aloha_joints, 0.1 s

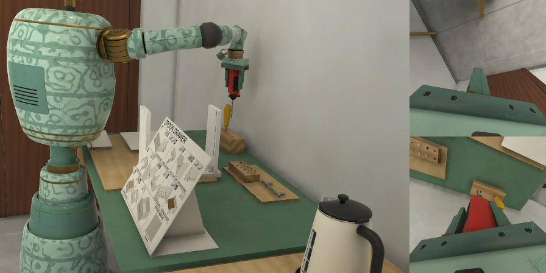R joints 114 56 -114 70 133 -100 50, 539 -457 307, 6 -1 -100, 13 99 0, 55. L joints 53 45 -48 71 96 -103 68, 532 377 104, 5 -7 -100, -35 93 -8, 0. Torso joints 395. Base. Camera -1220 -1302 644, 84 46 -28, 50 -86 7
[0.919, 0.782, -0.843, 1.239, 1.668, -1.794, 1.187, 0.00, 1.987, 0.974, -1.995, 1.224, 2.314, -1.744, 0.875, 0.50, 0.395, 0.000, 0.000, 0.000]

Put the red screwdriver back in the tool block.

[0.917, 0.784, -0.843, 1.242, 1.670, -1.794, 1.187, 0.00, 1.861, 0.875, -1.962, 1.046, 2.280, -1.651, 0.764, 0.41, 0.395, 0.000, 0.000, 0.000]
